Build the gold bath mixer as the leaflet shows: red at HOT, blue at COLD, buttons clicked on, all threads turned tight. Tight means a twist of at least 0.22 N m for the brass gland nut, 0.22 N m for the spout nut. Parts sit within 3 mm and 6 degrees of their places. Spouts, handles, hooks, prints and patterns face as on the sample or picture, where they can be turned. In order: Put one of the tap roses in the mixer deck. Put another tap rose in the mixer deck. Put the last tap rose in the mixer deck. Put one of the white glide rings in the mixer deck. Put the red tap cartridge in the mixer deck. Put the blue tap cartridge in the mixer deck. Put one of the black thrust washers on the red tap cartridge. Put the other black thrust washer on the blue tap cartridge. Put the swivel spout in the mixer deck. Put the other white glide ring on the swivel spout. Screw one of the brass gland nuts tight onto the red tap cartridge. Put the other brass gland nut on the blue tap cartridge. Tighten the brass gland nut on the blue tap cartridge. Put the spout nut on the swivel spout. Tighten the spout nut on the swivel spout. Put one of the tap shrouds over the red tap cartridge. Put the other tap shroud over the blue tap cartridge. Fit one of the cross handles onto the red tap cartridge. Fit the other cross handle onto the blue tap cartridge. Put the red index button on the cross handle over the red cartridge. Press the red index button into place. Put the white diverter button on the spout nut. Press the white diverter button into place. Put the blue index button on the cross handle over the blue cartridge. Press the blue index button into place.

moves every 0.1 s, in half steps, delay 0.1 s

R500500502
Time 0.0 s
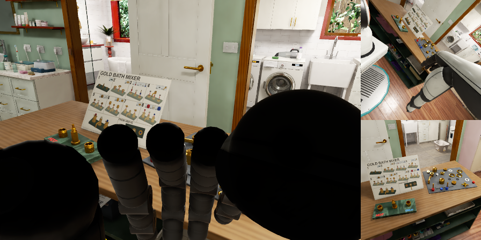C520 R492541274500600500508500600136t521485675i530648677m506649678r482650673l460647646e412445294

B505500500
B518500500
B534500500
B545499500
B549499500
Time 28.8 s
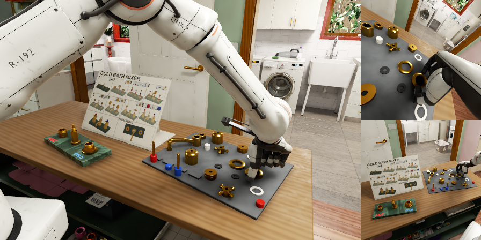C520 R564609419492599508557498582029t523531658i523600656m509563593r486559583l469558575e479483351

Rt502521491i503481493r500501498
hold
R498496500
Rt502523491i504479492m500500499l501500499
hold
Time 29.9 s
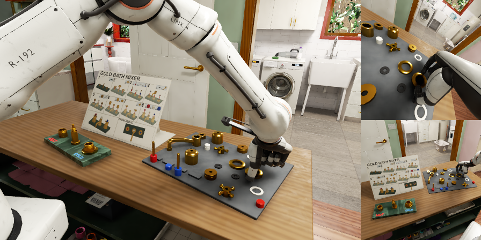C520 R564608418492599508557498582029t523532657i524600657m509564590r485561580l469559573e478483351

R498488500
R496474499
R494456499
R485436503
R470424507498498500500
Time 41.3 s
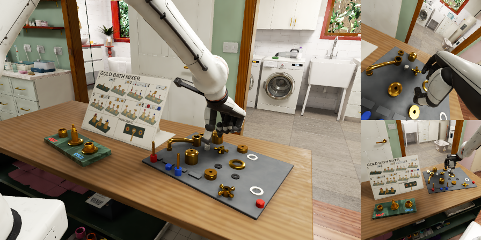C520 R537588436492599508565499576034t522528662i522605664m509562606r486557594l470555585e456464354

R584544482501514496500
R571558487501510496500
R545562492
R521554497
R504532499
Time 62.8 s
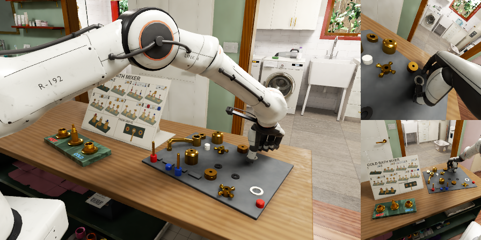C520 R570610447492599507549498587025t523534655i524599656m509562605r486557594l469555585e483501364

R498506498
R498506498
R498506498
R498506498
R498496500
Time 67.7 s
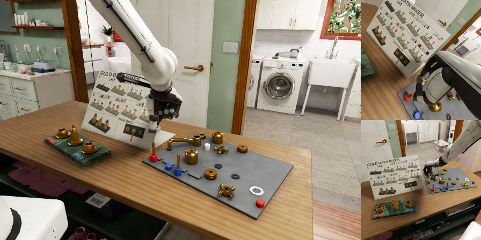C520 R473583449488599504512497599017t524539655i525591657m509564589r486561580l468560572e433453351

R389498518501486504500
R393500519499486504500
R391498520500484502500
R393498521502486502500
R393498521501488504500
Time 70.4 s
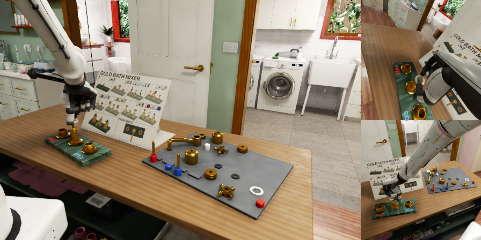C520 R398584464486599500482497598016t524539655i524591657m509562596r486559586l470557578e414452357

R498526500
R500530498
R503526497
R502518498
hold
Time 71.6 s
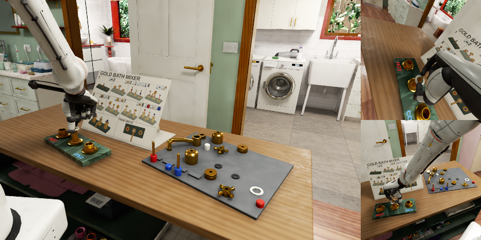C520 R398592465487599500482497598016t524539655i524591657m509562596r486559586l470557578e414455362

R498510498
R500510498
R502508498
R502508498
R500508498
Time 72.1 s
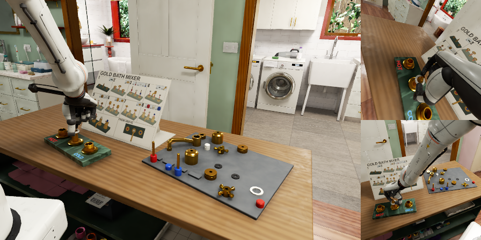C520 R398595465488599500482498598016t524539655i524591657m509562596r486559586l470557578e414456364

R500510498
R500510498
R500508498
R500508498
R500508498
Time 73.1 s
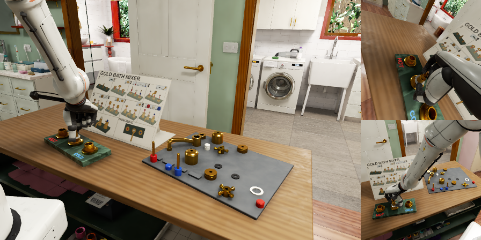C520 R398601465488599500482498598016t524539655i524591657m509562596r486559586l470557578e414458368

R502508498
R500508498
R500508498
R500508498
R500510498
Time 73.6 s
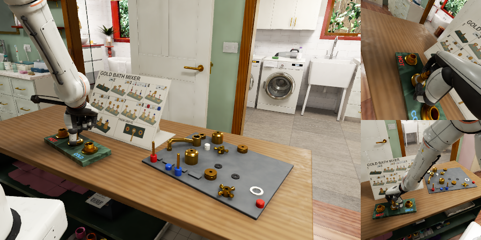C520 R398604465488599500482497598016t524539655i524591657m509562596r486559586l470557578e414459370

hold
Rt501504499i501496499r499500499l500500499
R500498498m500501499r499500498
Ri501496498m500501498r500501497l500501498
Rt500504499
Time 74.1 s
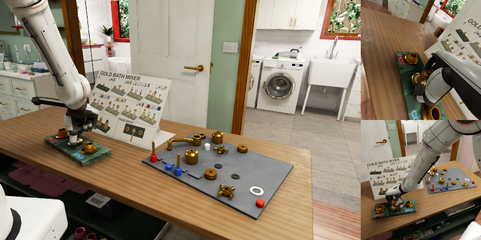C520 R398605465488599500482497598016t524539655i525591657m509563595r486559584l469558576e414460371

Rm500500498
hold
Rt500503499i500497499
Rt500501500i500499500m500500501
R500496498t500499500i500501500
Rt500498500i500502500
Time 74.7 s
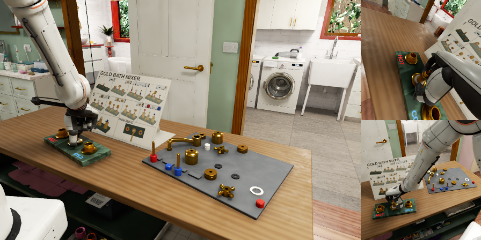C520 R398605465488599500482498598016t524539655i525591657m509563593r486560583l469558575e414460371

R500494498t500497500i500503500
R500492498t500497500i500503500
R500488498t499495500i499506500m500500503r500499502l500499502
R500480498t499497500m500499507r500500504l500500504
R500468498m500499508r499501505l500500504
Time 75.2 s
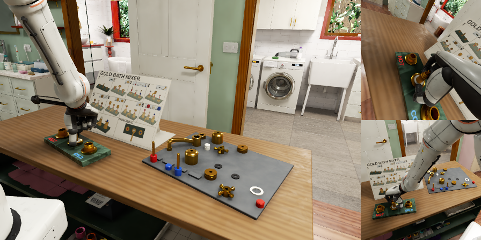C520 R398603465488599500482497598024t524534655i524597657m509563596r486559584l469557577e414459369

R502456498m500499506r499501505l500500504
R502448498m500500504r500500503
R500448498r500499502l501500502
R500450498m500500502r500499502l501499502
R500458498
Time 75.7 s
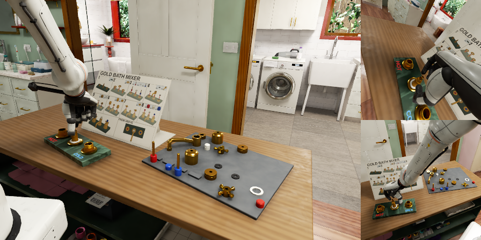C520 R398591465488599501482497598026t523533655i524599657m509562605r486559590l469557582e413454360

R500466498r500499502
R500480498l501499501
Rr500499501
Rr500499501l501499501
Rr500499501
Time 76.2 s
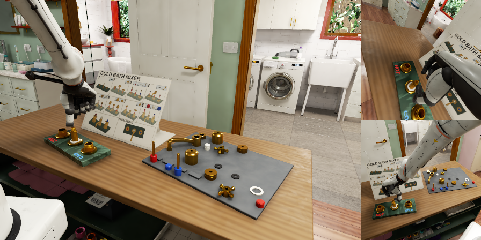C520 R398585465488599501482497598025t523533655i524599657m509562605r486558593l470556584e413452357

hold
Rt500502500i500499500
R512498494
R527500488t501504499i501497499m500500498r500500498l500501498
R547500482500502500500t500503500i500497500m499500500r500499500l500501500
R563500477500502498500i500498499r500499500
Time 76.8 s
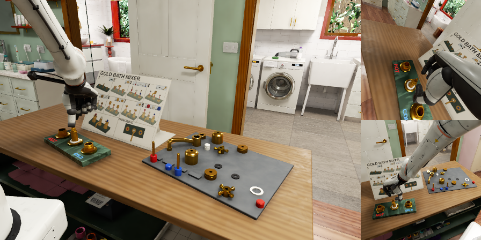C520 R402585463488599500482498598021t524537654i524597656m509562604r486557593l470556584e415452356

R578502473501502496500t500503499i500497499m500500497r500501497l501500498
R590504467501502496500t500499500i500499500m501500500r500501500l500499500
R594504466501502496500t500501500i500497500m500500499r500500499l500500499
R596504464501504496500t500498501i500501501m500500502r500500502l500500502
R596504466501504494500t501500500i500501500
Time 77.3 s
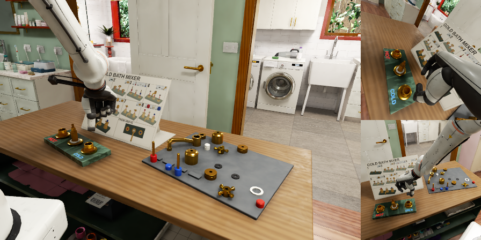C520 R425586456491600502485496599018t524538654i524594656m509561604r486557592l469556583e421451351

R598504465501504494500
R594504464501504494500t500501500r500500501
R594504464499504494500
R594504466499504494500
R598504467499504494500
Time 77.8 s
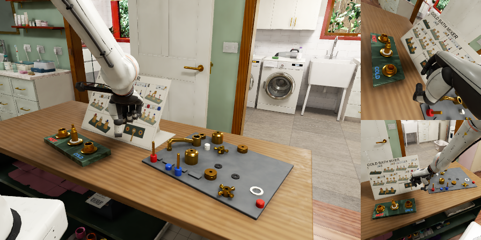C520 R452587447495600504488495599018t524538655i524595656m509561605r486557594l469556585e428451349

R593504468
R587504469501502496500
R576506472501502496500
R556506480499502496500
R531506489
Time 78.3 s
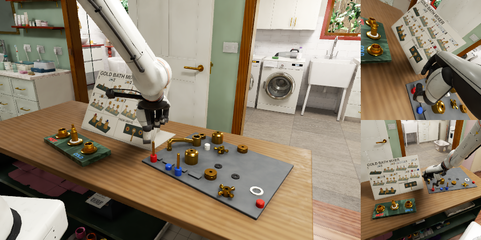C520 R475588439498600506490494599018t524539655i524595656m509562605r486557594l469556585e437453349

R510502494
hold
R498498500
hold
hold
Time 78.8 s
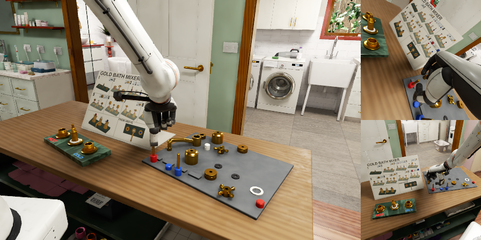C520 R478589438499600505491495599018t524539655i524595656m509562605r486557594l469556585e437453349

hold
R498500500
hold
R498498500
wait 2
R502510500t500503500i500497500
R503522503t500504500i500495500
R503534503t500504500
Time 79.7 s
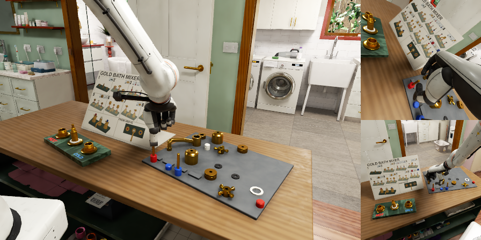C520 R478591438499600505490495599016t524540655i524594656m509561605r486557594l469556585e439454351

R502538500i500495500
R500538498t500502500i500495500
R498534498t500502500i500495500
R498532498t500503500i500495500
R498526498t500503500i500495500
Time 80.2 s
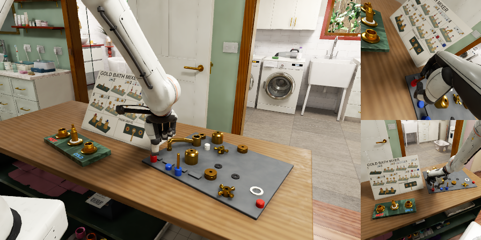C520 R478601439499600505490495599008t524544655i525587657m509561605r486557594l469556585e444458356

R500514500t500504500i500495500
Rt500504500i500495500
R498498498t500504500i501495500
Rt500504500i501494500
Rt501504500i501494500
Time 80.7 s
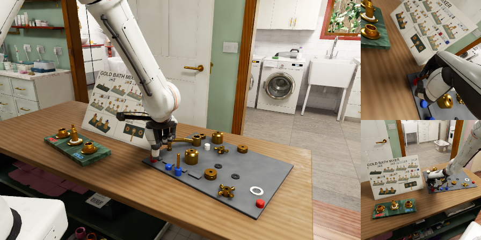C520 R478604439499600505490495599000t524550655i526579657m509561605r486557594l469556585e445459357

Rt500500499i500499499
Rt500502498i500497497m500500499r500500499l501500499
Rt501505497i501495496m500500496r500500496l501500496
Rt501507496i501493496m500500495
Rt501507497i501494497m500500495r500500496l501501496
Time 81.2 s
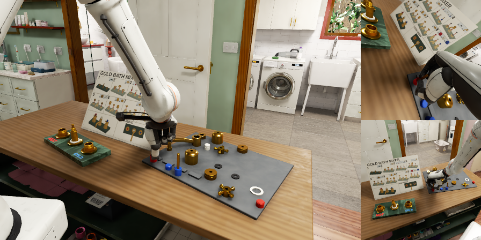C520 R478604439499600505491495599000t524551654i526577656m509562602r486557591l470556582e445459357

R500496500i501494497m500500495r500500496l501501496
R498480500t501507498m500500496r500500496
R496460501m500500496r500501496l500501497
R484442507m500500496r500501496l500501497
R471432518500498500500i501493497m500500496r500501496l500501497
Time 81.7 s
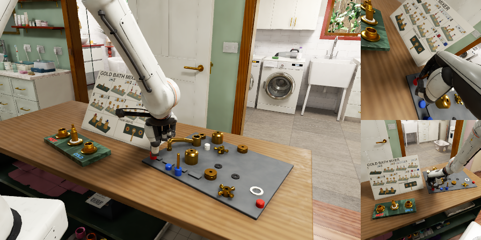C520 R478598439499600505491495599000t524552654i526577656m509562595r486558585l470557577e440456353

R451438536500494500500m500501496r499501496l500501497
R432450548500492500500
R420468556500490500500m500502498r499502498l500501498
R414480561502488500500
R415492559502488500500
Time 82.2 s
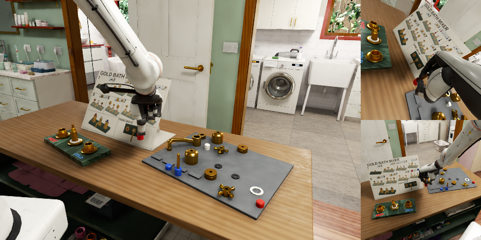C520 R461585451500600505484495599000t524552654i526577657m509564590r486559580l469559573e430453353

R413496558500486502500r500502499
R409498555502486502500
R409498549502486500500
R404498544502486500500
R402496541502486502500
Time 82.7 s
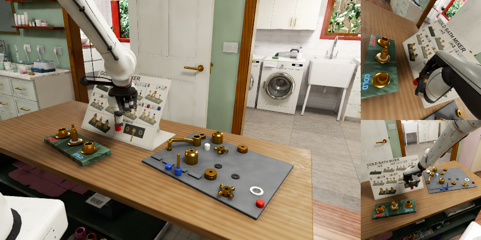C520 R437585466499600504471496596000t524552654i526577657m509564589r486561579l469559572e425455360

R402498535502486502500
R401498531504486501500
R398498526504486501500
R397498522502486502500
R398500518502488502500
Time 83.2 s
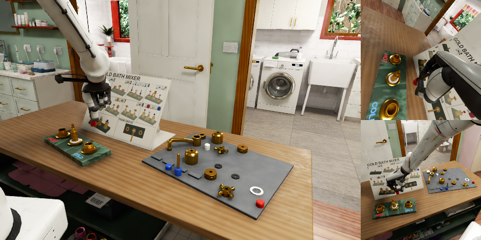C520 R409585476499600505459495591000t524552654i526577657m509564589r486561579l469559572e417457366

R398500518502488502500
R402502515502490502500
R411508515502492502500
R430518511502494502500
R457524507
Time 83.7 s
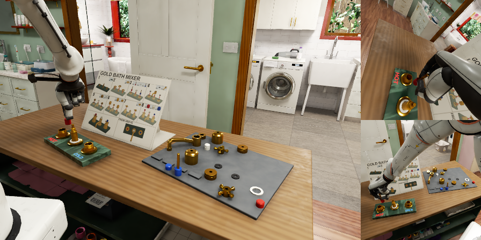C520 R382587480498600504450495587000t524552654i526577657m509564589r486561579l469559572e409460371

R481514502
R496502499
hold
hold
hold
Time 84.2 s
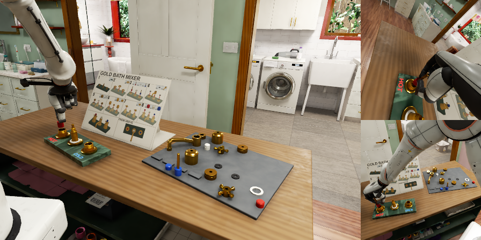C520 R378590481497600505450495586000t524552654i526577657m509564589r486561579l469559572e408461373

hold
R505498497
hold
hold
hold
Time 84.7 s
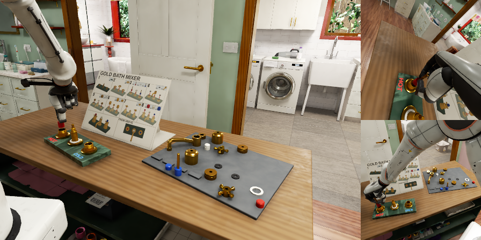C520 R378590481497600505450494586000t524552654i526577657m509564589r486561579l469559572e408461373

R502500498500500502500
R505506497499500504500
R505508497501500504500
R500510498
R500510498
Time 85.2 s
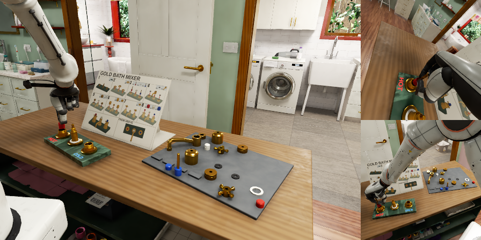C520 R379592481495600505450493586000t524552654i526577657m509564589r486561579l469559572e408462374

R500510498
R500508498
R500508498
R500510498
R503512497
